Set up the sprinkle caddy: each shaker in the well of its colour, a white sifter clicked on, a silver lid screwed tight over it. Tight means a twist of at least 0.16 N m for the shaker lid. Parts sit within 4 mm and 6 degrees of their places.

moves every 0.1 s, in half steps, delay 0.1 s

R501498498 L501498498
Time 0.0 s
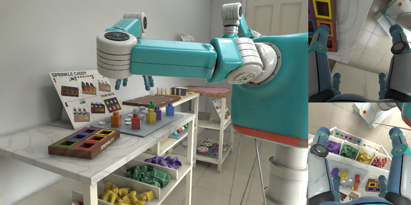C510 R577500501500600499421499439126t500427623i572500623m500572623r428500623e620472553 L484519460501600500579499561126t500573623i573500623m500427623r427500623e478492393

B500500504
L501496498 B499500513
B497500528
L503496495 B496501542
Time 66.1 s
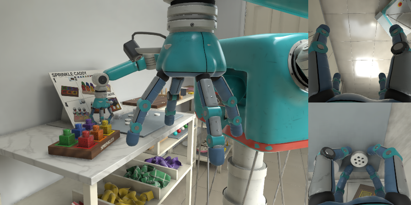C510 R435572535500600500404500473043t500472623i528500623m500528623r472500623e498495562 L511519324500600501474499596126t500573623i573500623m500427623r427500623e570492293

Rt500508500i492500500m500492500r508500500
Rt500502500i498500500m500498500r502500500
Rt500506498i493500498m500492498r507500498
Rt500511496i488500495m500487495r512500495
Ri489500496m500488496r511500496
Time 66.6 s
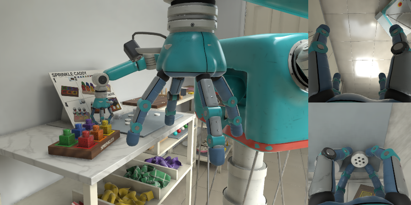C510 R435572535500600500404500473033t500475622i522500621m500521622r478500622e498495562 L511519325500600501474499596126t500573623i573500623m500427623r427500623e570492293

hold
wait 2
R500498500t500505498
R500490500
R498472499
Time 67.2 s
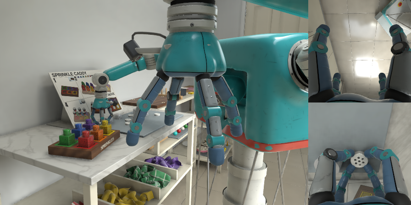C510 R435572535500600500404500473028t500478622i521500621m500520621r479500621e498494562 L511519325500600501474499596126t500573623i573500623m500427623r427500623e570492293

R499452497
R500434487
R496420471
R493420447
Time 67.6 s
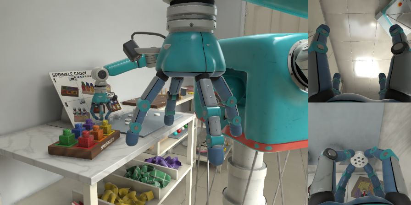C510 R435559532500600500404500473028t500478622i521500621m500520621r479500621e498490562 L511519325500600501474499596126t500573623i573500623m500427623r427500623e570492293

R489434419e470484467
R486456399e457492452
R486478390
R486490388
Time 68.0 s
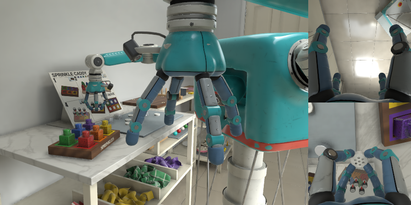C510 R431550514500600500404500473028t500478622i521500621m500520621r479500621e489488552 L511519324500600501474499596126t500573623i573500623m500427623r427500623e570491293

R485494387
R484496385
R484496385 L500496500
R485496387
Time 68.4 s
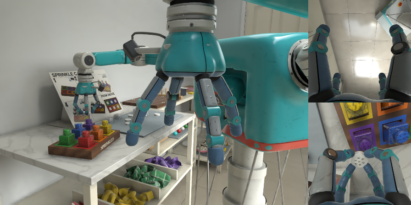C510 R427549486501600500404500473028t500478622i521500621m500520621r479500621e479492535 L511519324500600501474499596126t500573623i573500623m500427623r427500623e570491293

R486496388501500503500e467500401
R486496393t500505499i492501497m500492497r508501497
R488496403i492501497r508501497
R490498421i492501497r508501497
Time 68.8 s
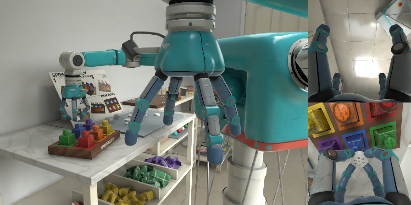C510 R423549463500600500404500473028t500478622i521500621m500520621r479500621e473493514 L511519324500600501474499596126t500573623i573500623m500427623r427500623e570491293

R493496443i492501497r508501497
R497494465t500505498i492502497r508502497
R501496485i492502497r508502497
R501498498i492502497r508502497
